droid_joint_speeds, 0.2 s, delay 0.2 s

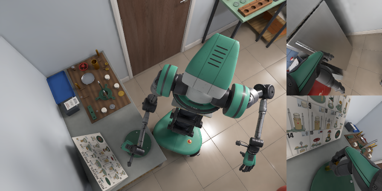R joints 14 14 -10 83 -21 -103 100, 435 -357 78, 0 -1 -100, -13 -99 1, 0, tips 26 46 120, 23 56 124, 5 61 124, -10 43 56, -22 42 50. L joints -61 34 34 126 41 -41 10, 236 441 119, -1 0 -100, -98 -17 1, 96, tips 15 12 123, 21 -106 124, 4 -106 125, -13 -107 122, -28 -104 102. Torso joints 440. Base. Camera 551 -97 1609, -35 -18 -92, -35 94 -5

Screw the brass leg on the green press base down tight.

[-0.07, 0.07, -0.03, 0.09, 0.06, 0.08, -0.18, 0.86, 0.001, -0.012, 0.004, 0.002, 0.013, 0.004, -0.002, 0.005, 0.000, 0.000, 0.000, 0.000, 0.000, 0.000, 0.000, 0.00, -0.01, 0.00, 0.02, -0.02, -0.01, 0.01, 0.00, 0.000, 0.000, 0.000, 0.000, 0.000, 0.000, 0.000, 0.000, 0.000, 0.000, 0.000, 0.000, 0.000, 0.000, 0.000, 0.000, 0.000, 0.000, 0.00]
